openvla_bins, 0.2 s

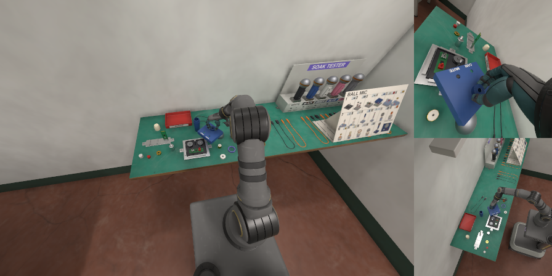R 33 -57 784, -2 65 76, -92 -32 24, 20, tips 14 23 105, 20 56 105, 6 56 105. Base. Camera 1469, 0 -63 -78

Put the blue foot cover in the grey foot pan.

108 134 123 129 100 94 18 128 128 128 128 128 128 128 128 128 128 128 128
